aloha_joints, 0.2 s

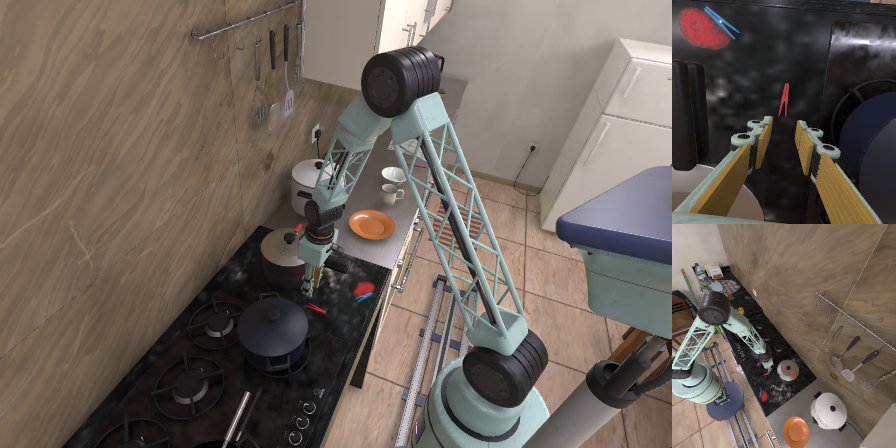R joints 24 36 127 7 14 -27, 603 -239 114, 7 0 -100, 7 100 1, 39. Torso joints 287. Base. Camera 260 617 1160, 24 -73 -64, -93 -37 8
[0.412, 0.625, 2.211, 0.127, 0.247, -0.468, 0.22, 0.287, 0.000, 0.000, 0.000]

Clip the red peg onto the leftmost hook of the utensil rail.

[0.409, 0.648, 2.223, 0.130, 0.196, -0.469, 0.22, 0.287, 0.000, 0.000, 0.000]
